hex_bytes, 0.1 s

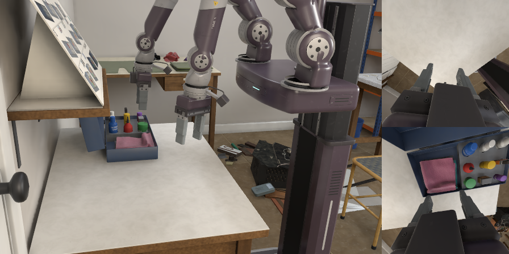R -169 396 1311, -7 100 -1, -23 0 97, 68. L 8 392 982, -10 100 -1, 68 7 73, 60. Base. Camera 574, 1 35 94, 100 -3 0

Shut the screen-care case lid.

88285F76B8078468013548008008008008008005CB800800800
